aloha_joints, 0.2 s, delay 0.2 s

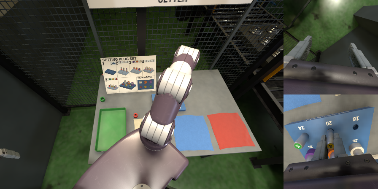R joints 69 42 43 84 1 11 -31, 187 -518 82, 0 0 -100, 63 77 0, 19. L joints 26 38 8 96 0 38 -26, 446 377 263, 0 0 -100, 0 100 0, 94. Torso joints 894. Base. Head -43 57. Camera -7 -49 906, 39 -37 -84, -68 -73 0
[0.457, 0.656, 0.147, 1.675, 0.001, 0.665, -0.457, 1.00, 1.208, 0.729, 0.753, 1.472, 0.019, 0.185, -0.538, 0.21, 0.894, 0.000, 0.000, 0.000, -0.751, 0.998]

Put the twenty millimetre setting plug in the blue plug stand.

[0.457, 0.655, 0.147, 1.676, 0.001, 0.664, -0.458, 1.00, 1.209, 0.756, 0.754, 1.452, 0.021, 0.177, -0.542, 0.01, 0.894, 0.000, 0.000, 0.000, -0.749, 0.999]
